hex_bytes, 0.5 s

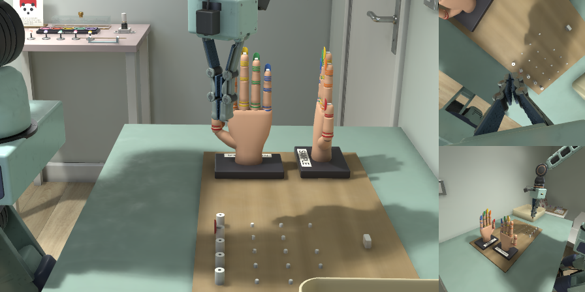R 6 326 1042, 0 100 -1, 83 -1 -56, 2. Base. Camera 546, 0 35 94, 100 0 0

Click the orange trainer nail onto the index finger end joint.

BD35CD59E8047F2C7DFFE800800800
